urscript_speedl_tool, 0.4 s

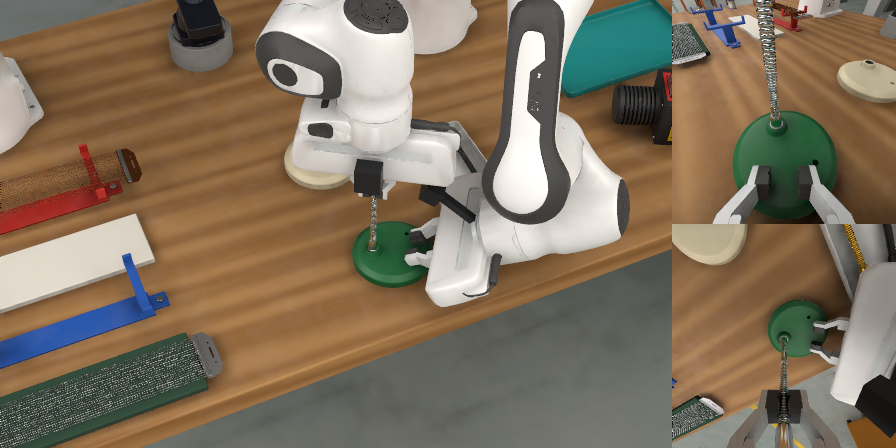R 28 1045 961, 0 100 0, 98 0 -18, 7. L 88 1158 957, -87 47 18, 20 0 98, 22. Camera 1188, -1 76 65, 100 2 0

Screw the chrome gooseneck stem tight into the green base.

speedl(in_tool([0.000, 0.000, -0.002, 0.00, 0.00, 1.57]), a=5) # right
rq_move(184) # right
speedl(in_tool([0.000, 0.000, 0.000, 0.00, 0.00, 0.00]), a=5) # left
rq_move(186) # left
